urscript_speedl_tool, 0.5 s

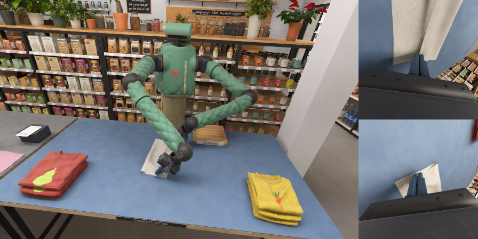R -80 683 641, -61 78 12, -77 -62 15, 2. L -28 684 907, -61 78 12, -77 -62 14, 2. Base. Camera 711, 2 49 87, 100 -5 0

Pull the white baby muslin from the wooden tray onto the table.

speedl(in_tool([0.005, -0.023, -0.005, -0.12, 0.00, 0.01]), a=5) # right
rq_move(255) # right
speedl(in_tool([-0.002, -0.037, -0.017, -0.12, 0.01, 0.00]), a=5) # left
rq_move(255) # left
set_base([0.000, 0.000, 0.000])
